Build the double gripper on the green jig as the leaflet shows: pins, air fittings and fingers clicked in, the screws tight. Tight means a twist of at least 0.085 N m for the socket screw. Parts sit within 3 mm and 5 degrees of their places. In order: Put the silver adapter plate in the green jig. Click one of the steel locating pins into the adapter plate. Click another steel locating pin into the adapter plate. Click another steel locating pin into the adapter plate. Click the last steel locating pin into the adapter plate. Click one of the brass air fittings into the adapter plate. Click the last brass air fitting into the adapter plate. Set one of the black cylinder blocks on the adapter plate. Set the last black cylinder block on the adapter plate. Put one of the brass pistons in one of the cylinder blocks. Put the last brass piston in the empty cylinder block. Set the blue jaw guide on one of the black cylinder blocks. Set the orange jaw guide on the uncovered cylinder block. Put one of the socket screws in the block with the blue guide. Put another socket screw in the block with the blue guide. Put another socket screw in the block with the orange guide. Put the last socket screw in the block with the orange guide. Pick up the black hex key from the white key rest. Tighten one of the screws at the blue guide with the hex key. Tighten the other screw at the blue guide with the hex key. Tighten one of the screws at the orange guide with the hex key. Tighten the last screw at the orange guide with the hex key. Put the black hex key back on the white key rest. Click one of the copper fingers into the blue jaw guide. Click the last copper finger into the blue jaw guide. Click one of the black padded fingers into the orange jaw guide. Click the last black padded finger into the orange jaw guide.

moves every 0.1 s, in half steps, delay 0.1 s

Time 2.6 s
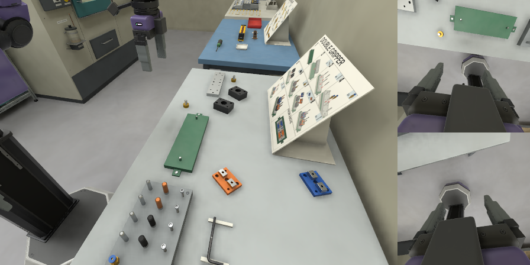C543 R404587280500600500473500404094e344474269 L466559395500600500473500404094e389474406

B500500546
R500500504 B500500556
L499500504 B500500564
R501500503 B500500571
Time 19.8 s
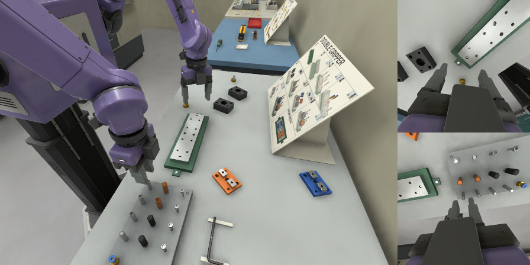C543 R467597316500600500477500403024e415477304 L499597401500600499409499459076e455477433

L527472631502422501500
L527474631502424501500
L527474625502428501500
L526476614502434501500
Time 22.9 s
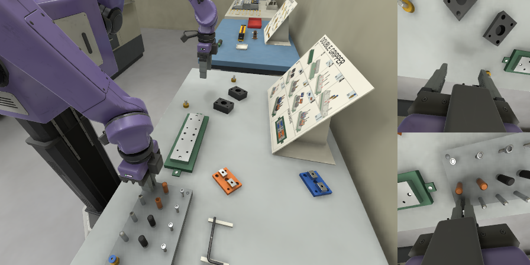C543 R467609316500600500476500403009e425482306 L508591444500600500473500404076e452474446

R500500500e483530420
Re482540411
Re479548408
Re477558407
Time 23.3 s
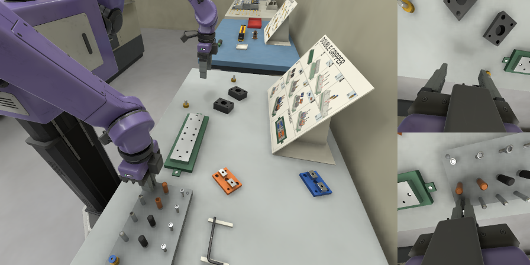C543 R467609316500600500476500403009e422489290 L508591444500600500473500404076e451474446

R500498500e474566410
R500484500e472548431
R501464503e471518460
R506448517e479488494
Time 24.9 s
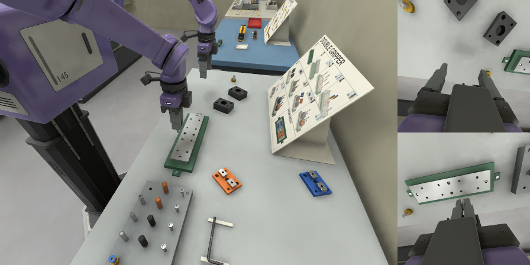C543 R485597367499600499476499403009e441497315 L508591444500600500473500404076e451474446

R539498617e536544583
R532512592e529544568
R525528568e524544553
R515540538
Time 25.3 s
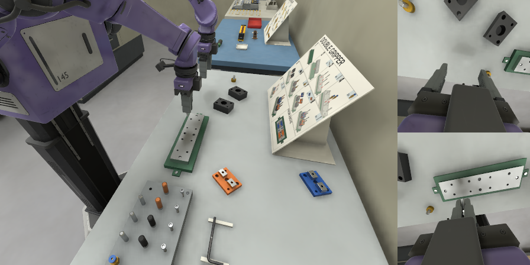C543 R491597384499600499476499403009e445502326 L508591444500600500473500404076e451474446

R508540518
R503528503
hold
hold
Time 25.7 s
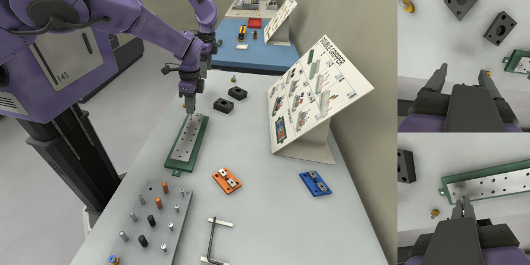C543 R493603389500600500476500403009e448507331 L508591444500600500473500404076e451474446

R500502500
hold
hold
hold
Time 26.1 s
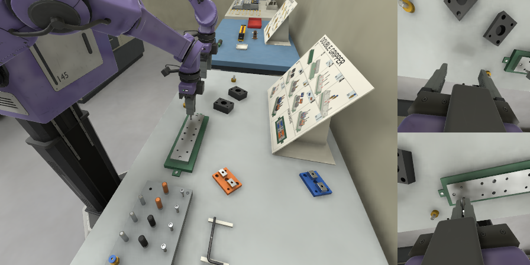C543 R493604389500600500476500403009e448508331 L508591444500600500473500404076e452474446

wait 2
R498504499
R498510499
R498514499
R500514500
R501516498
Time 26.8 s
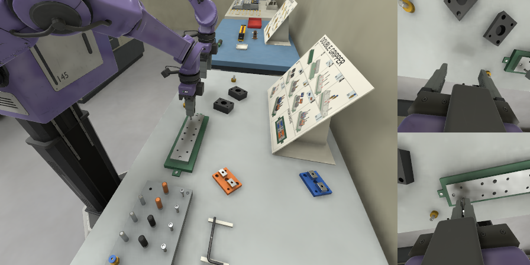C543 R492605389500600500476500403009e448508331 L508591444500600500473500404076e451474446

R498522499
R498524499
R498526499
R498524499
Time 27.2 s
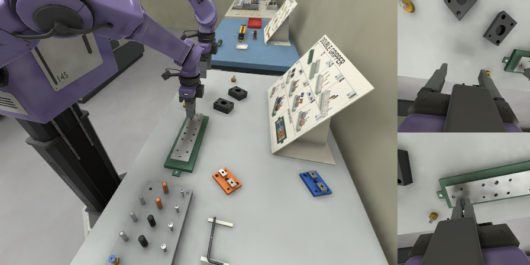C543 R493607389501600500476500403009e449510332 L507591444500600500473500404076e452474446

hold
R498510499
R498504499
R498498499
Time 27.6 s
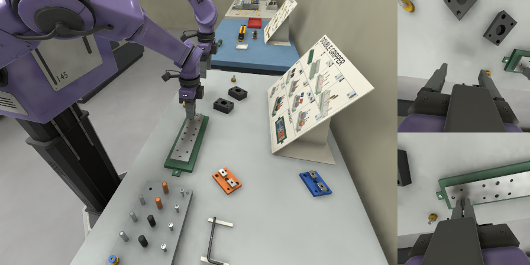C543 R493608389501600500476500403009e449510332 L507591444500600500473500404076e452474446

R498494499
hold
hold
R500494500
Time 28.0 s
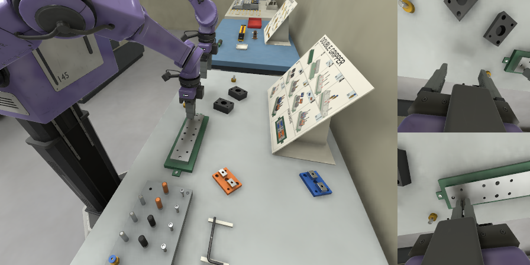C543 R493608389500600500476500403009e449509332 L508591444500600500473500404076e451474446

hold
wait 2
R498500499
R498502499498500499512
hold
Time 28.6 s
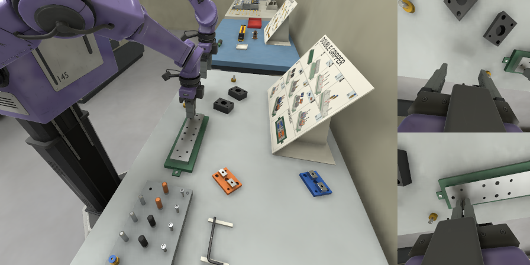C543 R493607389500600500476500403009e449509332 L508591444500600500473500404076e451474446

hold
hold
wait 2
R500478500e498496488
R499456497e493482484
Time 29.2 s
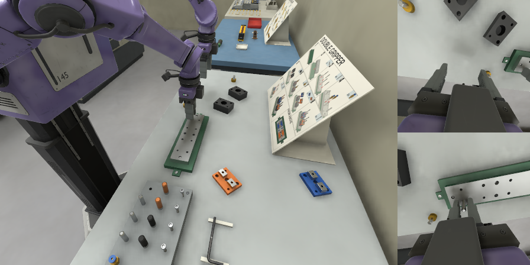C543 R492608389500600499476499403021e448509333 L508591444500600500473500404076e452474446

R496432488
R490424470500500500503
R481440441
R470460413e470456419
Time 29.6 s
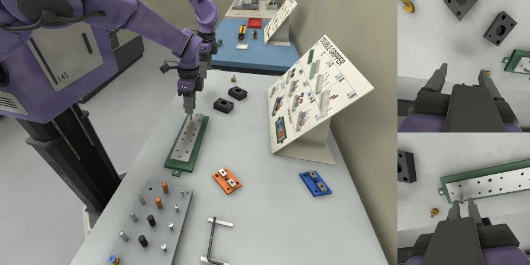C543 R492598387500600499476499403024e446504329 L508591444500600500473500404076e451474446

R463482388
R459494376501500503500
R457500371
R457500371e449478396
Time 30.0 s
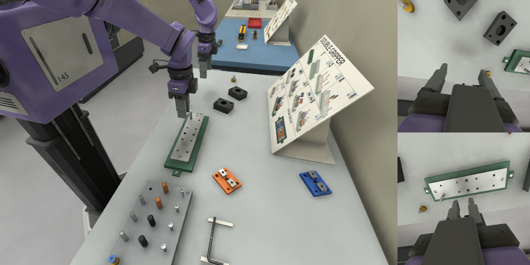C543 R487593370501600499476500403024e440497314 L508591444500600500473500404076e451474446

R455500370e445486396
R455502370e438492397
R455502370e431496403
R455502370e426500406
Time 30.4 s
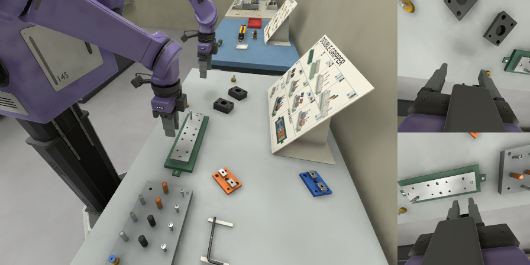C543 R479593349500600500476500403024e431493296 L508591444500600500473500404076e451474446

R455500370e418506409
R455502370e413512411
R456504373500498500500e410520419
R458508378e413526426
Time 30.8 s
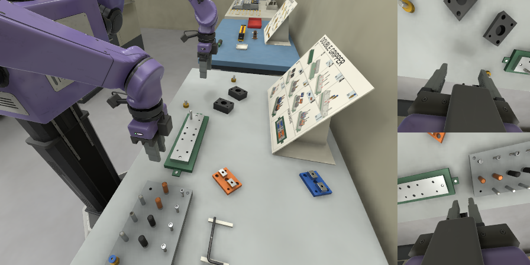C543 R472593327500600500476500403024e417494280 L508591444500600500473500404076e451474446

R465526398e434530444
R473544422e461536458
R484564455e496532479
R492572477e519530490
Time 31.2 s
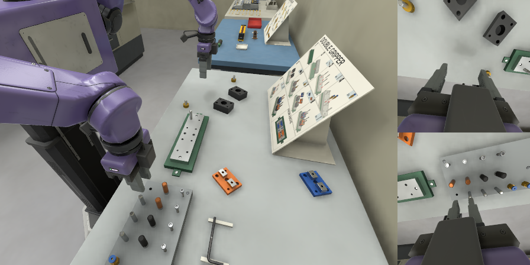C543 R466596309501600501477501403024e405499269 L507591444500600500473500404076e452474446

R497566492e529522499
R499550497e525518501
R498528499e514510501
Re506506500
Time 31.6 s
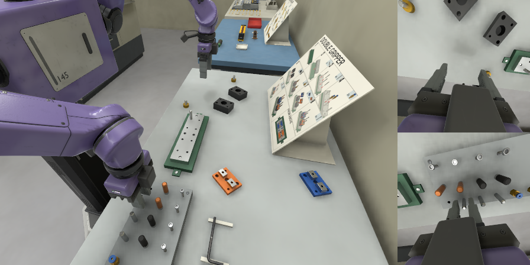C543 R465608306500600500477500403024e408503268 L508591444500600500473500404076e451474446

hold
R500500500500500500477
hold
hold
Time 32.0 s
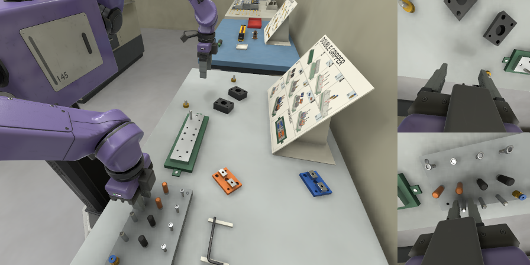C543 R465609306500600500477500403009e409504268 L508591444500600500473500404076e452474446

R500500500
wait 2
R500480500
R501458503
R507438514
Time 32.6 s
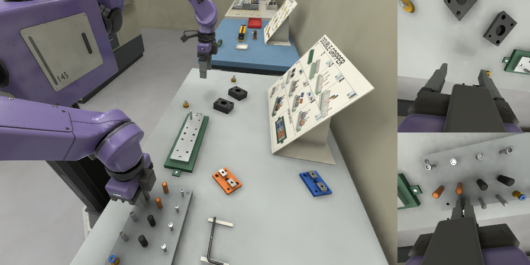C543 R465609306500600500477500403009e409504268 L508591444500600500473500404076e452474446

R515434532e497470518
R529448563e533470537
R543468591e565474554
R554486612e588480570
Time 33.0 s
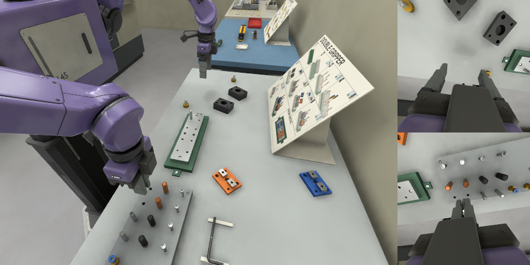C543 R467598310500600500476500403009e408499271 L507591444500600500473500404076e451474446

R557494622e593488580
R557498626e591494586
R556498628e585500590
R556498628e579508592
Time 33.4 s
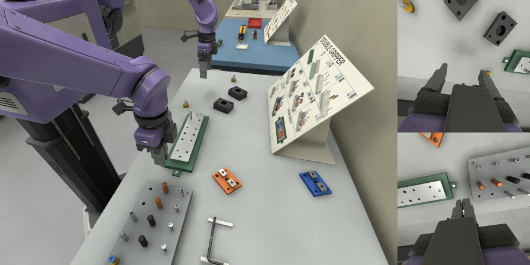C543 R476596330500600499477499403009e423496284 L508591444500600500473500404076e451474446

R558498629e574514594
R558498629e567520596
R559498627e562526598
R557500622e552530596
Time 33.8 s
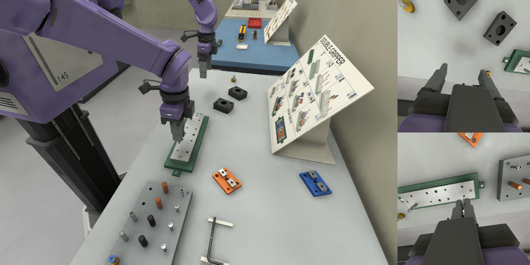C543 R486596351499600499477499403009e436497300 L508591444500600500473500404076e451474446

R552502611e546534590
R540516587e536536572
R529532561e528536554
R517542533e520532532
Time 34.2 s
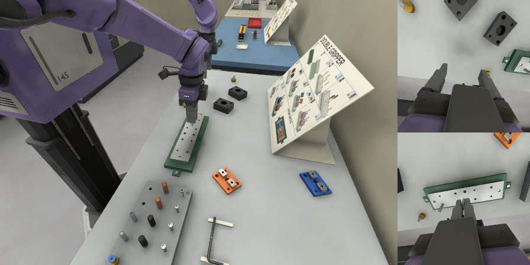C543 R495597370499600500477500403009e445503316 L508591444500600500473500404076e451474446

R507540514e514524519
R504526501e508514507
Re504506501
hold
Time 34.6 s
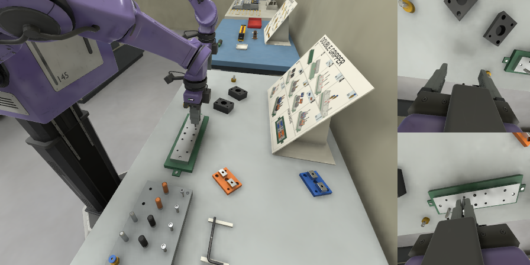C543 R497603375500600500477500403009e448507320 L508591444500600500473500404076e451474446

hold
hold
R498500499
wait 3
R500504500
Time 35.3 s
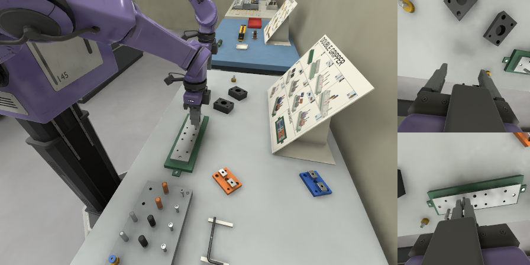C543 R497603374500600500477500403009e448508320 L508591444500600500473500404076e452474446

R498510499498500499500
R498514499
R497514501
R499518502
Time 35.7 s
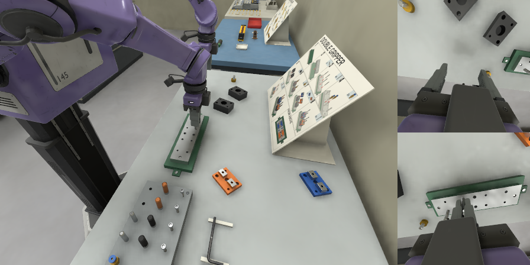C543 R497605374500600499477500403009e448508321 L508591444500600500473500404076e452474446

R497522501
R498524499
R498526499
hold
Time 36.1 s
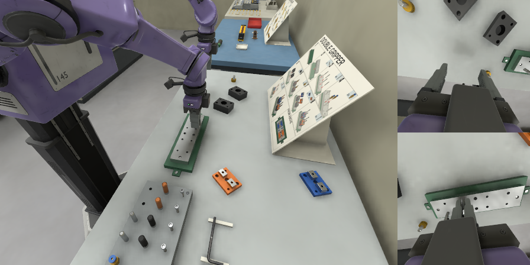C543 R497607374501600499477500403009e448509322 L507591444500600500473500404076e452474446

hold
R498508499
R498502499
R498498499
R498494499
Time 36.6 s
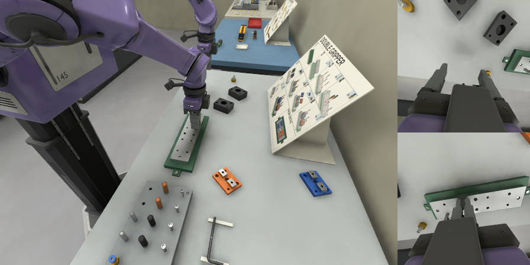C543 R497608374501600499477500403009e448509322 L508591444500600500473500404076e452474446

hold
hold
hold
hold
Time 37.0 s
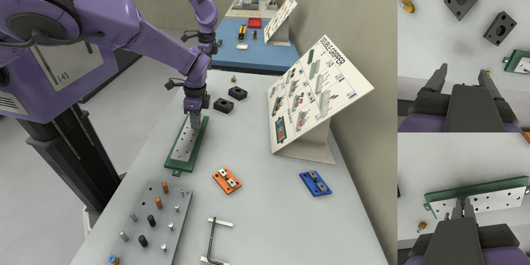C543 R497608374501600499477500403009e448509322 L508591444500600500473500404076e451474446

R499498502500500500512
hold
R498500499
hold
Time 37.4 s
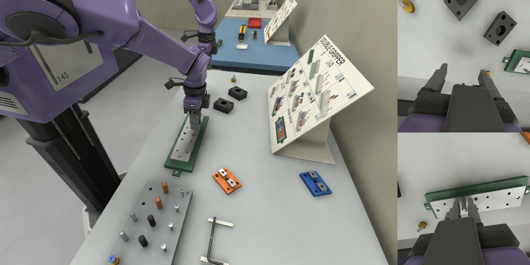C543 R497607375501600499477500403021e448509322 L508591444500600500473500404076e452474446

hold
hold
hold
R500480500e497496490
R498456499
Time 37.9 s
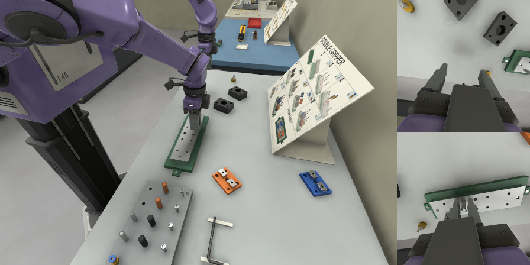C543 R497608374501600499477500403021e448509322 L508591444500600500473500404076e452474446

R496434490
R487426473500500500503
R475438445
R462460418e460460423
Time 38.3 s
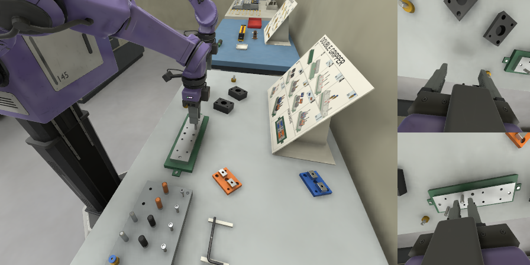C543 R496599373501600499477500403021e446504318 L508591444500600500473500404076e452474446

R454482395e455468409
R448494382e449476402
R446498377e442478403
R444500376e435484403
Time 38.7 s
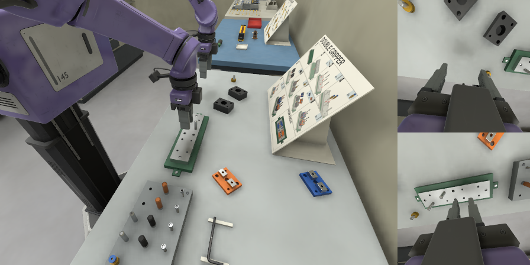C543 R489593357501600500477500403024e438497304 L508591444500600500473500404076e451474446

R443500378499502502500e430490405
R444500376
R444502376
R444502376e413508416
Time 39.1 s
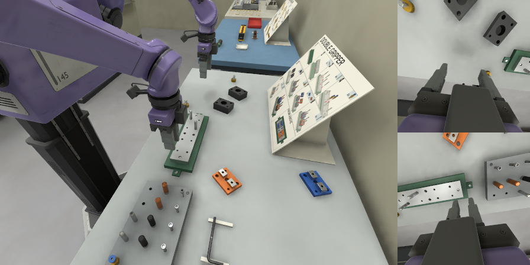C543 R480593336501600500476500403024e426495288 L508591444500600500473500404076e452474446

R444502376e408516418
R444500376e402524422
R443504378499500504500e400530428
R447508386
